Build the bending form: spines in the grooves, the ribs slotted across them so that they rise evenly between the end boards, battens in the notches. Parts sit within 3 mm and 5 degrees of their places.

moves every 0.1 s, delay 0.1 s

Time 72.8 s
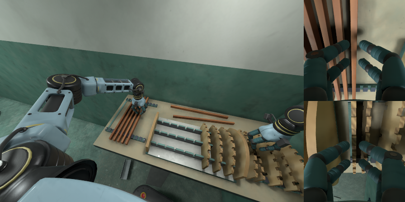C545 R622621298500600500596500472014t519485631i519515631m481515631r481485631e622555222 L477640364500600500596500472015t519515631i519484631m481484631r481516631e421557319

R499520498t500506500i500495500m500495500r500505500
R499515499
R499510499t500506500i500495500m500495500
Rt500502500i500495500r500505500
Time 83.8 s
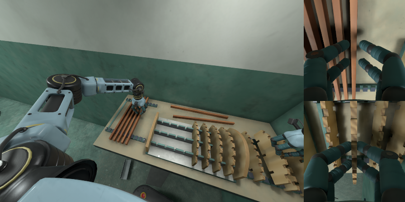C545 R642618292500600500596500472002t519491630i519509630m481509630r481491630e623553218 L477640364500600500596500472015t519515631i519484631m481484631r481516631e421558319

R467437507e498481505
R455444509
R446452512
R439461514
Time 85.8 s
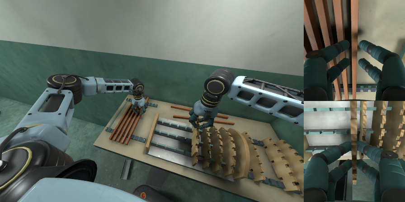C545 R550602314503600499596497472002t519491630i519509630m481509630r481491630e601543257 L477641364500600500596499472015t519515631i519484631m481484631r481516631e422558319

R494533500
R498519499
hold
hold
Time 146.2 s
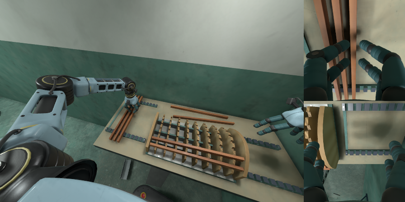C545 R630599301500600500596500473111t519434631i519566631m481566631r481434631e620542224 L464641368500600500596499472015t519516631i519485631m481484631r481515631e415557316

hold
hold
hold
L498501498
L497503498501500501500
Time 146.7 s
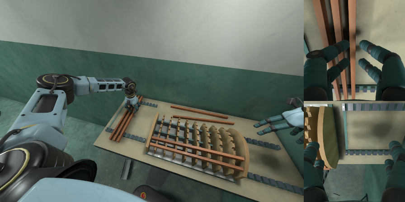C545 R630599301500600500596500473111t519434631i519566631m481566631r481434631e620542224 L465641368501600500596499472015t519516631i519485631m481484631r481515631e416556317

L497508498
L498511499
L499514499
L499513499
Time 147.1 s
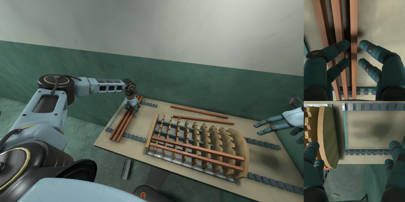C545 R630599301500600500596500473111t519434631i519566631m481566631r481434631e620542224 L464644368500600500596500472015t519516631i519485631m481484631r481515631e416557317

L499511499
L499507499t500494499i500505500m500505500r500496500
hold
Lt500494500i500501501
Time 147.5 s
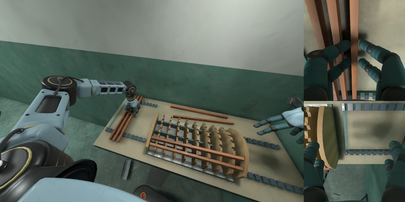C545 R630599301500600500596500473111t519434631i519566631m481566631r481434631e620542224 L464647368499600501596501472010t519513631i519487631m481488631r481514631e417558317

L499500499t500496498i500505498m500504498r500495498
L499499499t500488494i500519491m500518491r500482492
L499494499t500480489i500530482m500530482r500471483
L500485499t500478487i500533478m500533479r500468480
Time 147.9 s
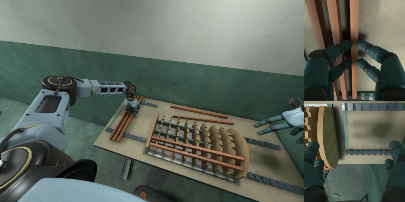C545 R630599301500600500596500473111t519434631i519566631m481566631r481434631e620542224 L464647368499600500596501472006t519511630i519489631m481489630r481512630e417558317

L502471497500498500500i500533478m500532479
L507460493500495499500t500479488
L517452485499490499500
L527449478499484499500t500479489
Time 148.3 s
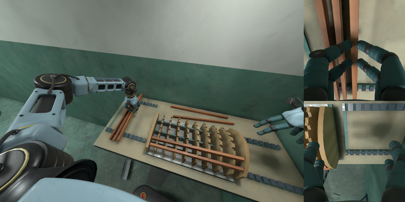C545 R630599301500600500596500473111t519434631i519566631m481566631r481434631e620542224 L466636367500600501597500476005t519511630i519489630m481490630r481511630e414554316

L536454471499480499500
L541463467499477498500
L543472464499475498500e512486505
L544479463498474498500
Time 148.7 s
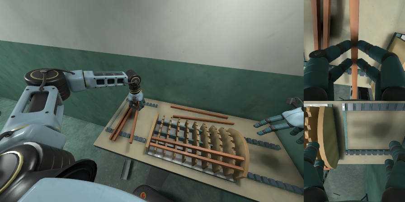C545 R630599301500600500596500473111t519434631i519566631m481566631r481434631e620542224 L477624359502600500600498497005t519511630i519489630m481490630r481511630e414551316

L544484463498474498500
L544488463498475497500
L544490464498475497500
L544492463498475497500
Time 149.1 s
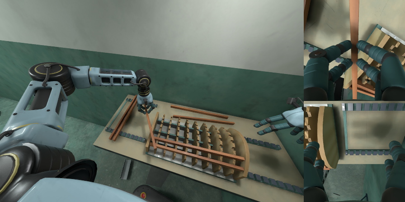C545 R630598301500600500596500473111t519434631i519566631m481566631r481434631e620542224 L493618346504600500596496529005t519511630i519489630m481490630r481511630e421546318

L544492463497475498500
L544493463497475498500
L544493464497474498500e534493508
L544493464497474497500e536493507
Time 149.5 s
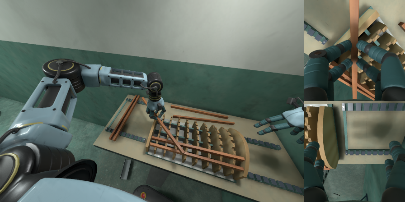C545 R630598301500600500596500473111t519434631i519566631m481566631r481434631e620542224 L508616334506600499584495555005t519511630i519489630m481490630r481511630e430545321

L544492464497474497500e537492505
L543493464497475497500
L543493464497475498500
L543493464497475498500
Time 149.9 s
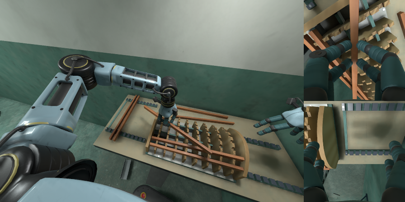C545 R630599301500600500596500473111t519434631i519566631m481566631r481434631e620542224 L523614323509600498564495576005t519511630i519489630m481490630r481511630e443542323

L543493464497475498500
L543494464496475497500
L539498467496477498500
L534504471497480498500
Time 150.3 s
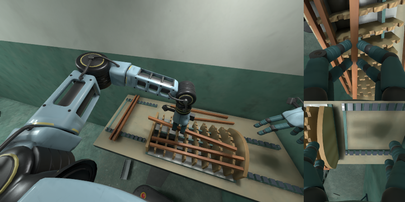C545 R630599301500600500596500473111t519434631i519566631m481566631r481434631e620542224 L535612313511599498544497590005t519511630i519489630m481490630r481511630e453541323

L524510479498485498500
L514514486499491498500
L506511493499495499500
hold
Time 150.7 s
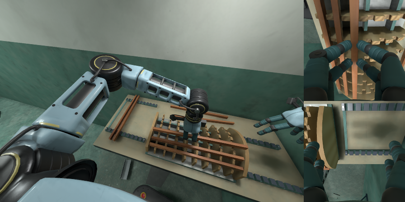C545 R630599301500600500596500473111t519434631i519566631m481566631r481434631e620542224 L544616306513599498528499596005t519511630i519489630m481490630r481511630e463543321

L499502499
hold
Lt500480490i500533478m500532478
hold
hold
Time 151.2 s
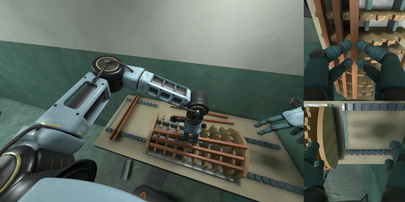C545 R630599301500600500596500473111t519434631i519566631m481566631r481434631e620542224 L544617306513599497527499596005t519511630i519489630m481490630r481511630e464543321

hold
L497500500
hold
hold
hold
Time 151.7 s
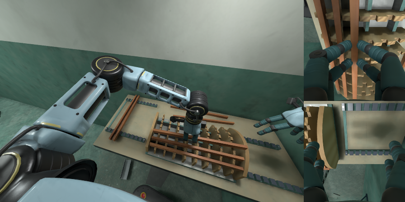C545 R630599301500600500596500473111t519434631i519566631m481566631r481434631e620542224 L544617306513599497527499596005t519511630i519489630m481490630r481511630e463543321

hold
L499503502493502502500
L499507504486504504500
L500511505481504505500
L501513505480504505500
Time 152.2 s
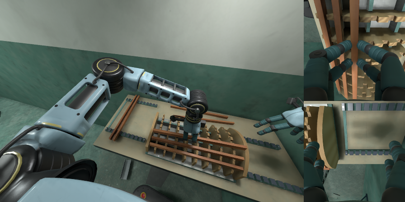C545 R630598301500600500596500473111t519434631i519566631m481566631r481434631e620542225 L544618307511599491529505596005t519511630i519489630m481490630r481511630e464546322

L501510505485502503500
L501506504493501501500
L499504501504499498500
L498504497513498496500
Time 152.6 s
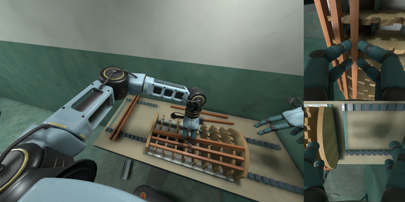C545 R630599301500600500596500473111t519434631i519566631m481566631r481434631e620542224 L544621308506596473531524592005t519511630i519489630m481490630r481511630e465552321

L498505495518497495500
L498506494519498494500e499482499
L498505495515498495500e502484498
L498504496511499496500
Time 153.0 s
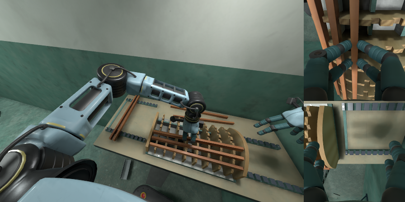C545 R630599301500600500596500473111t519434631i519566631m481566631r481434631e620542225 L544623308511599492529505595005t519511630i519489630m481490630r481511630e465547322

hold
hold
hold
hold
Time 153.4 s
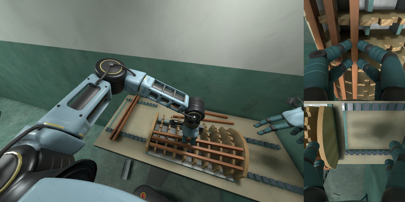C545 R630599301500600500596500473111t519434631i519566631m481566631r481434631e620542225 L544624307514599499529497596005t519511630i519489630m481490630r481511630e465545321

Lt500485493i500526484m500525485r500475486
Lt500495498i500509496m500509496r500491496
Lt500501500i500499500m500499500r500501500
Lt500503500i500497500m500497500r500503500
Lt500503500i500497500m500497500r500503500
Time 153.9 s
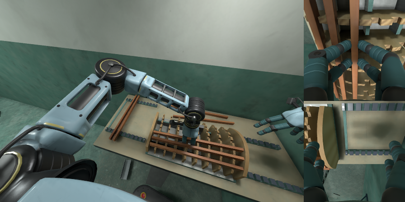C545 R630599301500600500596500473111t519434631i519566631m481566631r481434631e620542225 L544624307514599499529497596010t519513630i519487631m481488630r481514631e465545321

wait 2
Lt500501500i500498500m500498500r500501500
Lt500502500i500497500m500497500r500501500
L499493499t500502501m500497501
L498486500r500501501
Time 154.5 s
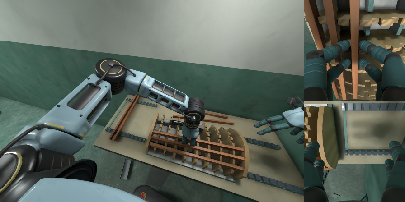C545 R630599301500600500596500473111t519434631i519566631m481566631r481434631e620542224 L544624307514599499529497596015t519516630i519484630m481485630r481516630e465545321

L496473502500501500500
L491464505500504500500m500499500
L479461513501510500500i500500501r500501500
L467466523501516500500t500499500i500499501m500501500r500499500
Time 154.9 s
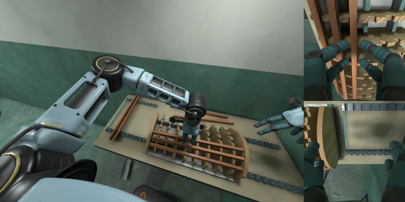C545 R630599301500600500596500473111t519434631i519566631m481566631r481434631e620542224 L543616308514599499531497595018t519517631i519483631m481483631r481517631e460541321

L458478530502521500500t500496499i500504499m500506499r500494498
L453491534502524501500t500499500i500501500m500501500r500499500
L452502535502525501500i500501500
L452510535502525501500
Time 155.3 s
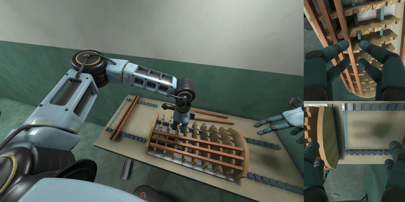C545 R630598301500600500596500473111t519434631i519566631m481566631r481434631e620542224 L530609317514599497552495585015t519515631i519484631m481485631r481514631e445541323

L452515534502525501500
L452518534503525501500
L451520534503524501500e465511495
L451521534503524501500e468511494
